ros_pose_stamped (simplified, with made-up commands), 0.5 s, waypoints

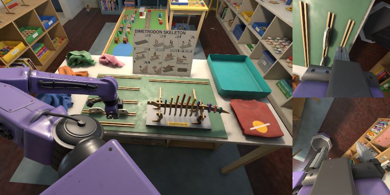R 416 -569 379, 0 0 -100, 0 -100 0, 94. L 242 432 85, 1 1 -100, -64 -77 -1, 5. Base. Head 47 50. Camera 102 56 676, 43 47 -77, 74 -68 0
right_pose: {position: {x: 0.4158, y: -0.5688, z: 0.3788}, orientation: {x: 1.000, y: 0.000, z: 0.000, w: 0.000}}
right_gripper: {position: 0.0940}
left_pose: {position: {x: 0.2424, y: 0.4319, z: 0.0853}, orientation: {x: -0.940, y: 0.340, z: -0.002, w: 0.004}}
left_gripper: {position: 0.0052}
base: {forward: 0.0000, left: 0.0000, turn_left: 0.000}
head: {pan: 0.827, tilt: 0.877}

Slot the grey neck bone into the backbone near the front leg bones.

right_pose: {position: {x: 0.4160, y: -0.5685, z: 0.3790}, orientation: {x: 1.000, y: 0.000, z: 0.000, w: 0.000}}
left_pose: {position: {x: 0.2966, y: 0.4285, z: 0.1874}, orientation: {x: -0.999, y: 0.036, z: 0.000, w: 0.004}}
left_gripper: {position: 0.0000}
head: {pan: 0.826, tilt: 0.877}
